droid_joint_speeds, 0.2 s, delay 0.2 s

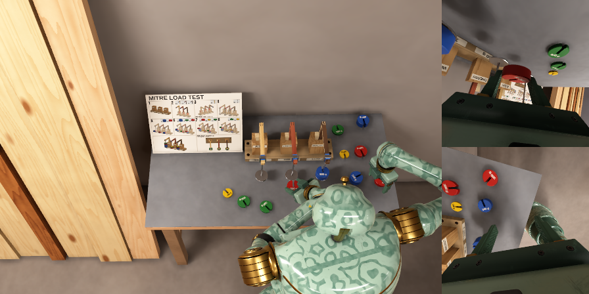R joints 24 72 -27 132 119 -125 -9, 305 -343 224, -6 -1 -100, -98 -18 7, 78. L joints 28 -8 -67 88 18 -128 127, 421 -41 127, 67 27 -70, -37 93 0, 55. Torso joints 419. Base. Camera -320 385 1961, 48 -9 -87, -26 -96 -5

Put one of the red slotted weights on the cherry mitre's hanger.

[0.01, -0.01, -0.01, -0.01, 0.00, -0.01, 0.00, 0.29, 0.15, -0.03, -0.05, -0.30, -0.01, 0.27, -0.01, 0.59, 0.000, 0.000, 0.000, 0.00]
